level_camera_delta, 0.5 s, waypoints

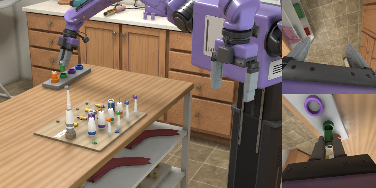R -356 653 1999, -25 93 -27, 73 0 -68, 23. L 224 408 1043, 0 100 0, 62 0 -79, 94. Base. Camera 742, 0 37 93, 100 0 0

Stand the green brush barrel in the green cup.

R501530500500500500494 L500500500 B500500500
